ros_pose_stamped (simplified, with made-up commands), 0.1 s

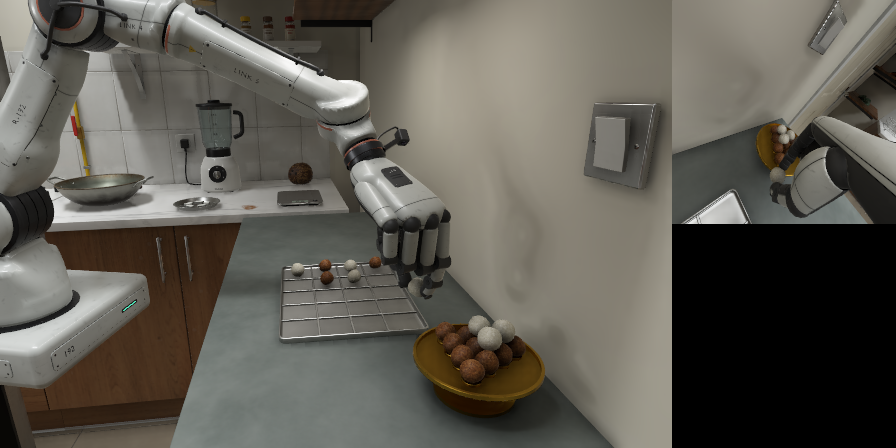R 745 31 122, 5 3 -100, 69 -72 2, 11, tips 22 45 176, 21 91 178, 9 63 92, -15 60 81, -31 58 74. Base. Camera 727 -586 397, -16 94 -29, 99 16 -2
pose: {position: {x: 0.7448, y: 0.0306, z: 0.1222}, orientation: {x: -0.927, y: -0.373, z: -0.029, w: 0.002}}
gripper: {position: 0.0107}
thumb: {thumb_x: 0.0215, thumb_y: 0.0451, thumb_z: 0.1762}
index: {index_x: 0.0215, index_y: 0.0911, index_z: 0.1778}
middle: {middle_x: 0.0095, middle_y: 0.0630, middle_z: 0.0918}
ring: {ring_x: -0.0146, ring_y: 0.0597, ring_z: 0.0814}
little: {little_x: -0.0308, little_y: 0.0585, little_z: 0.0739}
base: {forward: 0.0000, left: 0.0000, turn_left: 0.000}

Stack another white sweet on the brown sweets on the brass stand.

pose: {position: {x: 0.7719, y: -0.0128, z: 0.1330}, orientation: {x: -0.952, y: -0.305, z: -0.037, w: -0.003}}
gripper: {position: 0.0000}
thumb: {thumb_x: 0.0221, thumb_y: 0.0503, thumb_z: 0.1750}
index: {index_x: 0.0226, index_y: 0.0861, index_z: 0.1764}
middle: {middle_x: 0.0094, middle_y: 0.0625, middle_z: 0.0923}
ring: {ring_x: -0.0148, ring_y: 0.0594, ring_z: 0.0815}
little: {little_x: -0.0300, little_y: 0.0582, little_z: 0.0743}
base: {forward: -0.0001, left: 0.0000, turn_left: 0.000}
